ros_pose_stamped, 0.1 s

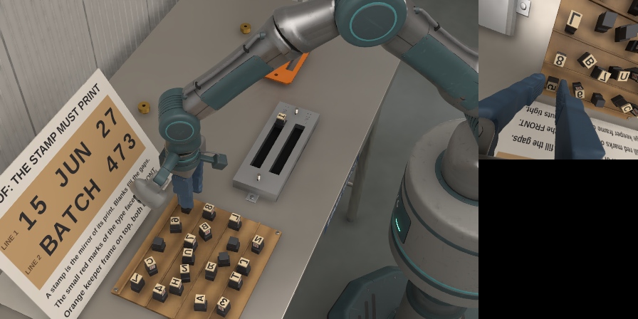R 631 109 58, 0 -1 -100, 28 96 -1, 24. Base. Camera 446 913 1129, 6 -65 -76, -100 -10 0
pose: {position: {x: 0.6306, y: 0.1087, z: 0.0584}, orientation: {x: 0.143, y: 0.990, z: -0.004, w: 0.002}}
gripper: {position: 0.0242}
base: {forward: 0.0000, left: 0.0000, turn_left: 0.000}

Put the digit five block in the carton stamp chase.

pose: {position: {x: 0.6307, y: 0.1090, z: 0.0450}, orientation: {x: 0.143, y: 0.990, z: 0.000, w: 0.001}}
base: {forward: 0.0002, left: 0.0001, turn_left: 0.000}
